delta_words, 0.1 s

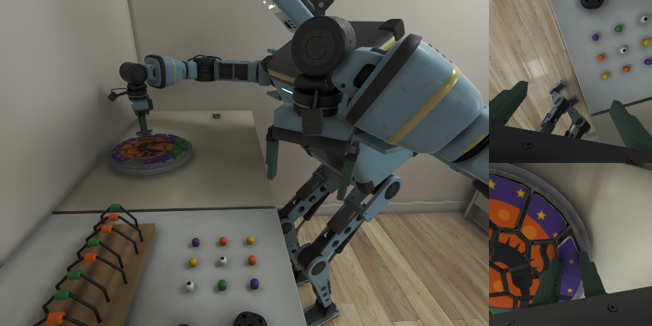R -381 378 957, 1 100 1, -46 0 89, 24. L 105 238 378, 0 100 0, -87 0 49, 110. Base. Camera 439, 1 48 88, 100 -1 0

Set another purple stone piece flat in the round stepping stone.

R right 0 tipaway 0 close 10 L right 0 B500500500
